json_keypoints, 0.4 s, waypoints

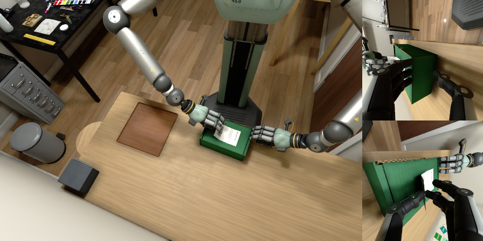R 494 -34 925, 11 79 -60, 8 60 80, 0, tips 0 -4 142, 23 29 147, 0 11 145, -23 29 147. L 480 148 882, -11 -83 -55, 8 55 -83, 43, tips 0 31 145, 23 -29 147, 0 -29 147, -23 -29 147. Base. Camera 915 12 1774, -43 -22 -88, -29 95 -9
{"right": {"points": [481.6, -128.5, 997.2, 493.6, -39.5, 917.0, 495.2, -27.6, 933.0], "thumb": [0.0, -4.2, 142.4], "index": [23.0, 29.2, 146.5], "middle": [0.0, 10.8, 145.2], "ring": [-23.0, 29.1, 146.5]}, "left": {"points": [493.8, 246.6, 948.3, 482.8, 164.6, 855.9, 477.5, 130.4, 908.1], "thumb": [0.0, 31.3, 144.5], "index": [23.0, -29.0, 146.7], "middle": [0.0, -29.0, 146.6], "ring": [-23.0, -28.9, 146.6]}, "base": [0.0, 0.0, 0.000]}

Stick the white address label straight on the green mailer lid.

{"right": {"points": [485.6, -107.4, 1017.6, 495.7, -34.2, 922.5, 497.8, -19.6, 936.1], "thumb": [0.0, -5.2, 142.3], "index": [23.0, 29.3, 146.5], "middle": [0.0, 11.9, 145.2], "ring": [-23.0, 29.2, 146.4]}, "left": {"points": [491.1, 245.9, 941.2, 479.4, 161.9, 852.9, 475.6, 134.8, 892.2], "thumb": [0.0, 30.9, 144.4], "index": [23.0, -18.5, 145.0], "middle": [0.0, -20.0, 145.4], "ring": [-23.0, -21.2, 145.1]}, "base": [0.0, 0.1, 0.000]}
